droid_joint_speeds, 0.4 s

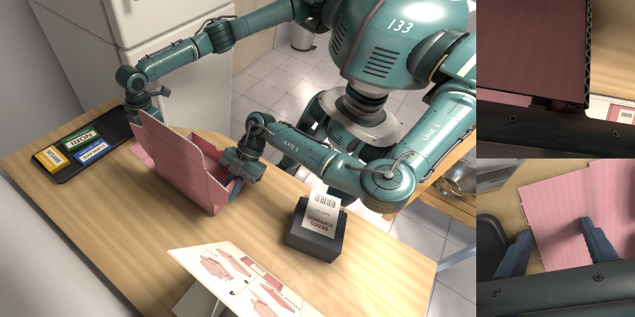R joints 65 26 -58 44 65 -88 -8, 601 -289 15, -4 7 -100, -34 94 8, 60. L joints 69 12 -95 91 34 -90 104, 510 27 25, 55 20 -81, -34 94 1, 10. Torso joints 465. Base. Camera 728 334 647, -39 -50 -78, -83 56 6

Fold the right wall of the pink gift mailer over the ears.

[0.00, 0.03, 0.01, 0.11, 0.00, -0.05, 0.07, 0.46, 0.00, 0.00, 0.00, 0.01, 0.00, 0.00, 0.00, 0.92, 0.000, 0.000, 0.000, 0.000]
